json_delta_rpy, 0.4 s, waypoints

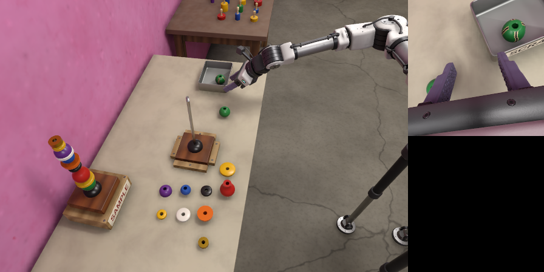R 795 -323 828, 68 -14 -72, -21 -98 0, 62. Base. Camera 665 562 1612, 18 -60 -78, -98 -20 -7

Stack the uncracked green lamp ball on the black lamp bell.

{"arm": {"position": {"x": -35.2, "y": 96.6, "z": -29.7}, "rotation": {"roll": -1.0, "pitch": -5.2, "yaw": 1.2}}, "base": {"forward": -0.2, "left": -0.3, "turn_left": 0.0}}
